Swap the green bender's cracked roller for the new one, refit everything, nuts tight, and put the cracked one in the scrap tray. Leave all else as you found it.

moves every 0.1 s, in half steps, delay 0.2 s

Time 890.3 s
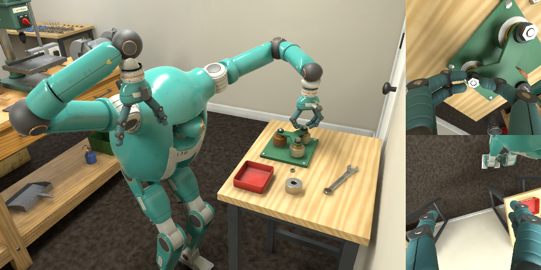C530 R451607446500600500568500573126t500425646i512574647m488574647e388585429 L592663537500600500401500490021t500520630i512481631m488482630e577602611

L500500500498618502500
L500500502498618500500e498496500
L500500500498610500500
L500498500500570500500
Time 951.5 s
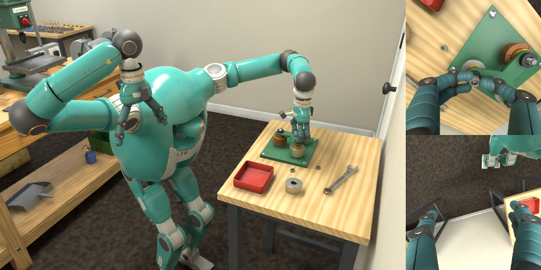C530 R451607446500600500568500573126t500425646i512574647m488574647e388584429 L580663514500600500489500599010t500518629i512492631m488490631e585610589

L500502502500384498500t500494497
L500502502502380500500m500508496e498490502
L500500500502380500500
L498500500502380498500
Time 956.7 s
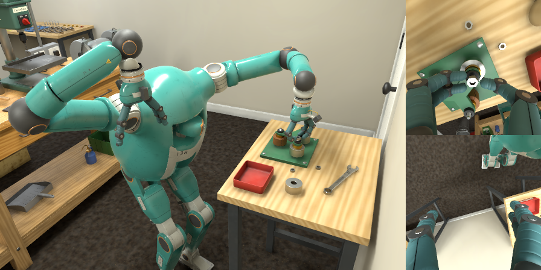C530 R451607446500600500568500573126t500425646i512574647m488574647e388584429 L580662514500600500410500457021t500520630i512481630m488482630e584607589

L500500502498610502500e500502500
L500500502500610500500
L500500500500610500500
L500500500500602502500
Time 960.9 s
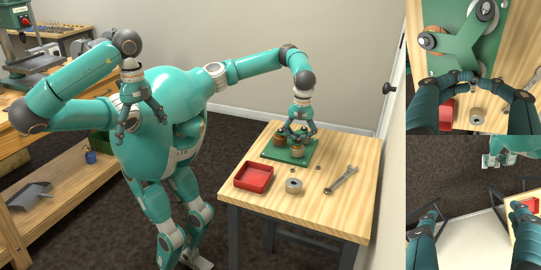C530 R451607447500600500568500573126t500425646i512574647m488574647e387584429 L580662515500600500596500471008t500515629i512493631m488488631e584604590

L501500496500384498500
L503500495500384498500
L503500495500392500500
L504500497500432500500
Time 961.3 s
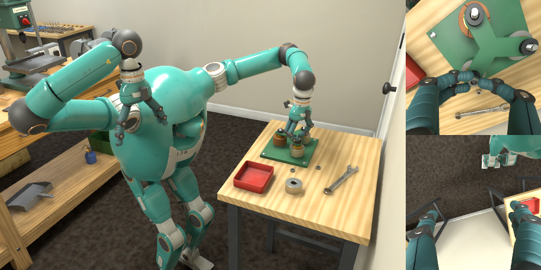C530 R451607446500600500568500573126t500425646i512574647m488574647e387584429 L579662515500600500584500554008t500516629i512493631m488488631e583603590

hold
hold
L504500497500500500500
hold
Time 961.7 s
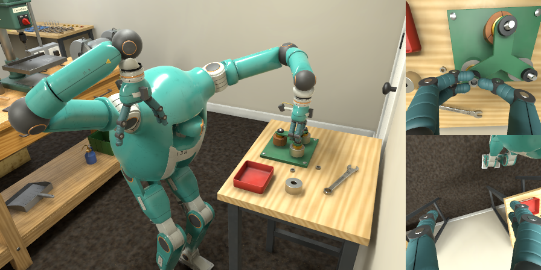C530 R451607446500600500568500573126t500425646i512574647m488574647e387584429 L579662515500600500555500583008t500516629i512493631m488488631e583603590

L504498497
L504488497
L504476497i500504498m500510494
L503474493500510500500
L500482490500522500500t500496498i500501499m500508495e498488490
L500494480500540500500
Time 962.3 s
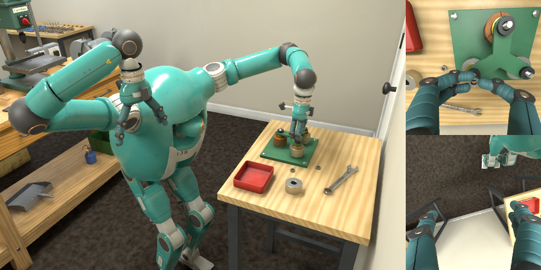C530 R451607446500600500568500573126t500425646i512574647m488574647e387584429 L580660514500600500555500583008t500516630i512494630m488488631e583602589

L502504469500556500500
L504514458500572500500
L503522455498582502500
L503526453498584502500
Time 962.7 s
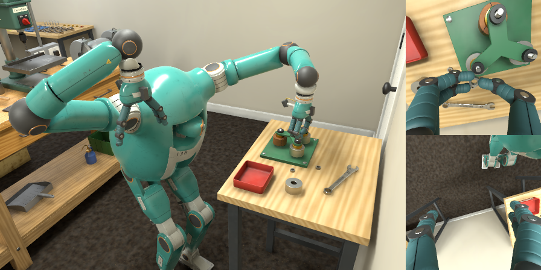C530 R451607446500600500568500573126t500425646i512574647m488574647e388585429 L580658510500600500576500565008t500516630i512494630m488488631e584601585

L503528455498584500500t500495497m500508495
L503530455500586500500t500494497m500509495e501518453
L503530453500586500500i500502499e499516453
L503532453498586500500m500509494e498516458
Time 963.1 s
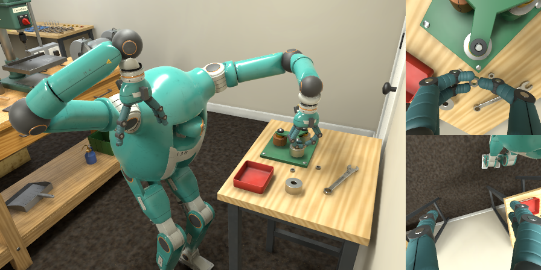C530 R451607446500600500568500573126t500425646i512574647m488574647e388584429 L581663500500600500600500508008t500516630i512494630m488488631e585606575

L503532455498586500500e497524454
L503530455498584500500e496524456
L503530455500584500500e493522454
L503530455500586500500e491520455
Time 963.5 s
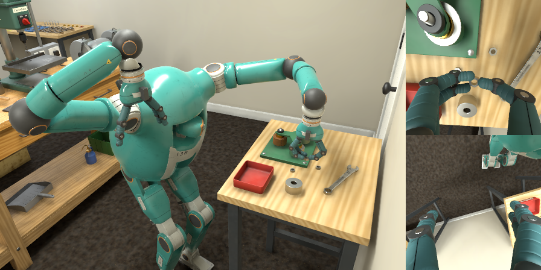C530 R451607446500600500568500573126t500425646i512574647m488574647e388584429 L581670490500600500584500446008t500516630i512494630m488489631e584610565

L503530455498584502500e489520455
L504528458498578502500
L503526463498572500500
L503520471500554500500
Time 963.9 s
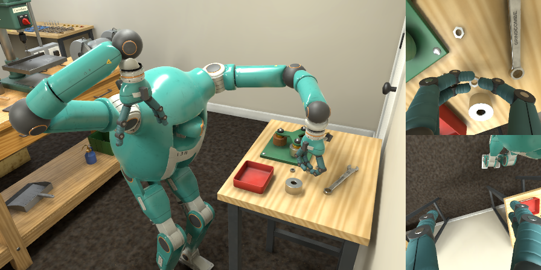C530 R451607446500600500568500573126t500425646i512574647m488574647e388584429 L582676480500600500537500407008t500516630i512494630m488489630e583615555

L502512479500536500500t500493496i500501500
L500506492498518498500t500494497m500508495
L500502498t500495498i500499501
hold
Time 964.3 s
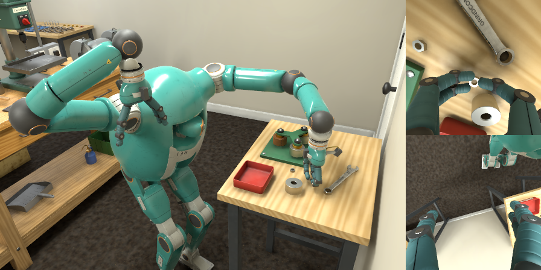C530 R451607446499600500568500573126t500425646i512574647m488574647e388584429 L583681473500600501496501400008t500516630i512494630m488488630e580618548

L500500500500500500500
Lt500497498i500501498m500505497
hold
L500508502
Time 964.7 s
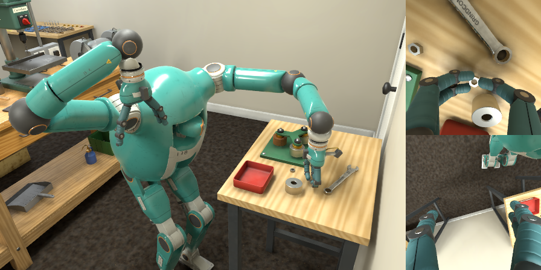C530 R451607446500600500568500573126t500425646i512574647m488574647e388584429 L583681473500600500493500400008t500516630i512493631m488489630e580618548

L503516504
L503518504t500496498m500506497
L500514502t500495497i500502499
hold
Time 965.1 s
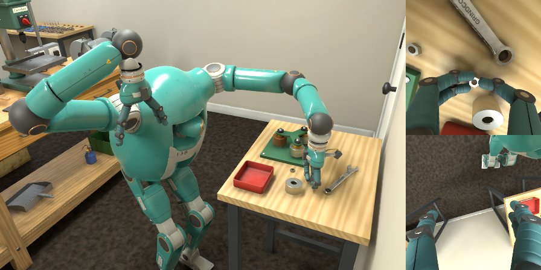C530 R451607446500600500568500573126t500425646i512574647m488574647e388584429 L583683473500600500493500400008t500517630i512494630m488489630e581619548

Lt500494497m500507496
Lm500508496
Lt500493497i500503499
Lt500495498i500502499m500507497
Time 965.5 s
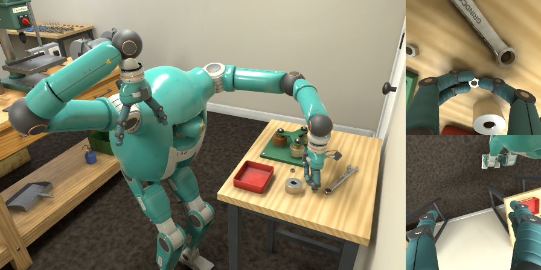C530 R451607446500600500568500573126t500425646i512574647m488574647e388584429 L583684473500600499493499400008t500516629i512494630m488488630e581620548

Lt500498499i500501500m500502499
Lt500501500i500499500m500499500
Lt500502500i500497500m500498500
Lt500504500i500496500m500496500
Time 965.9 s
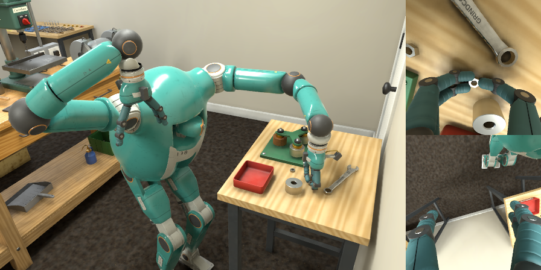C530 R451607446500600500568500573126t500425646i512574647m488574647e388584429 L583684473500600499493499400008t500516629i512494630m488488631e581620549

Lt500505500i500495500m500495500
Lt500508501i500489500m500492500
Lm500495500
hold
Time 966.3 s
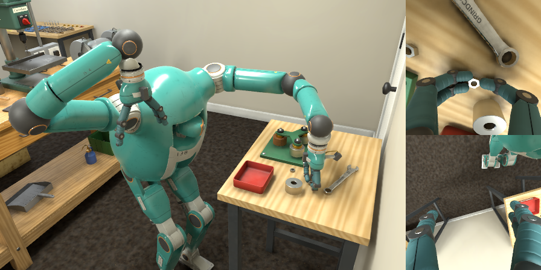C530 R451607446500600500568500573126t500425646i512574647m488574647e388584429 L583685474500600500493500400015t500519629i512490630m488485630e581620549

L502502500t500503501i500496501
L502500500
L500492500
L500480500t500501501
